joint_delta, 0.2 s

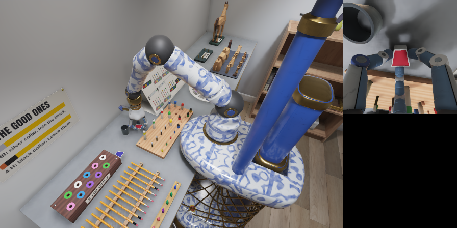R joints -24 47 -21 109 32 29 88, 496 57 25, 0 0 -100, -30 -96 0, 29, tips 0 -22 147, 21 12 147, -19 11 147. Torso joints 580. Base. Camera 10 593 822, 33 -63 -70, -88 -47 2

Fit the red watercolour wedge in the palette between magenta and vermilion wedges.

R500500500500500500500483t500507496i490494495m510495495 B500500500
